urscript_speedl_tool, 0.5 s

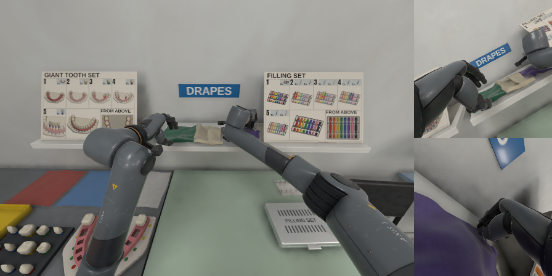R 213 325 686, 42 84 35, 31 -49 81, 0, tips 16 43 122, 24 52 124, 6 49 124, -14 43 56. L -122 249 458, 30 74 60, -8 65 -76, 40, tips 17 -18 123, 26 -75 125, 6 -75 125, -13 -41 66. Base. Head 0 30. Camera 1453, 0 50 87, 100 0 0

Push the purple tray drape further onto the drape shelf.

speedl(in_tool([-0.006, 0.000, -0.005, 0.00, 0.00, 0.00]), a=5) # right
rq_move(255) # right
set_thumb([0.000, 0.000, 0.000]) # right
set_index([0.000, 0.000, 0.000]) # right
set_middle([0.000, 0.000, 0.000]) # right
set_ring([0.000, 0.000, 0.000]) # right
speedl(in_tool([0.000, 0.000, 0.000, 0.00, 0.00, 0.00]), a=5) # left
rq_move(148) # left
set_thumb([0.000, 0.000, 0.000]) # left
set_index([0.000, 0.000, 0.000]) # left
set_middle([0.000, 0.000, 0.000]) # left
set_ring([0.000, 0.000, 0.000]) # left
set_base([0.000, 0.000, 0.000])
set_head([0.00, 0.00])
